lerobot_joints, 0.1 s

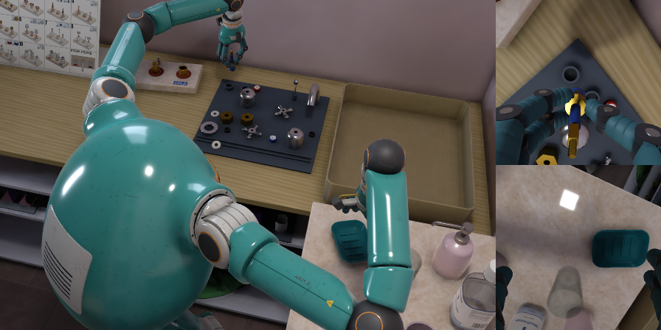R joints 10 95 43 127 -67 112 166, 303 -383 254, 0 1 -100, 50 87 0, 126, tips 0 -75 146, 12 74 147, -12 74 147. L joints 91 70 -61 67 -93 91 9, 604 409 124, 3 3 -100, 99 -15 3, 9, tips 0 13 144, 12 -13 146, -12 -12 146. Torso joints 421. Base. Camera -335 -725 1187, 46 51 -73, 75 -66 1
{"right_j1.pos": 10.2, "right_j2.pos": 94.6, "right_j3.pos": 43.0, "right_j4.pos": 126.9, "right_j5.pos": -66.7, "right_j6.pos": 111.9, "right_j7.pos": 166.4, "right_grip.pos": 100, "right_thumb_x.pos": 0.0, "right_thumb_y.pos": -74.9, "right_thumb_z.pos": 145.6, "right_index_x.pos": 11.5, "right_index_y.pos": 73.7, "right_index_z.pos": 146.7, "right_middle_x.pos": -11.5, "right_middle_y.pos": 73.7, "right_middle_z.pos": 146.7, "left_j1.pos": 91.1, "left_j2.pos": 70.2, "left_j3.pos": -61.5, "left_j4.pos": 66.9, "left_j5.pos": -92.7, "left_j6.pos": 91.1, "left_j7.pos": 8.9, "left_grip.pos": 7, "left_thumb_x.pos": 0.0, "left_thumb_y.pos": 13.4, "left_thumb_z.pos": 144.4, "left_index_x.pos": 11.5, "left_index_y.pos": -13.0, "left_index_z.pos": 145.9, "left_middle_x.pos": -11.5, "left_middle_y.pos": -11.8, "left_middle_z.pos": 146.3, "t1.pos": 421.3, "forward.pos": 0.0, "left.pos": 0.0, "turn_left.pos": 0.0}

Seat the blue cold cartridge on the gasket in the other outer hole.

{"right_j1.pos": 10.2, "right_j2.pos": 94.6, "right_j3.pos": 43.0, "right_j4.pos": 126.9, "right_j5.pos": -66.7, "right_j6.pos": 111.9, "right_j7.pos": 166.3, "right_grip.pos": 100, "right_thumb_x.pos": 0.0, "right_thumb_y.pos": -74.9, "right_thumb_z.pos": 145.6, "right_index_x.pos": 11.5, "right_index_y.pos": 73.6, "right_index_z.pos": 146.8, "right_middle_x.pos": -11.5, "right_middle_y.pos": 73.6, "right_middle_z.pos": 146.8, "left_j1.pos": 88.0, "left_j2.pos": 78.3, "left_j3.pos": -59.8, "left_j4.pos": 71.0, "left_j5.pos": -90.1, "left_j6.pos": 91.5, "left_j7.pos": 19.5, "left_grip.pos": 0, "left_thumb_x.pos": 0.0, "left_thumb_y.pos": -11.9, "left_thumb_z.pos": 131.1, "left_index_x.pos": 11.5, "left_index_y.pos": 7.4, "left_index_z.pos": 136.5, "left_middle_x.pos": -11.5, "left_middle_y.pos": 9.6, "left_middle_z.pos": 136.4, "t1.pos": 421.3, "forward.pos": 0.0, "left.pos": -0.1, "turn_left.pos": 0.0}
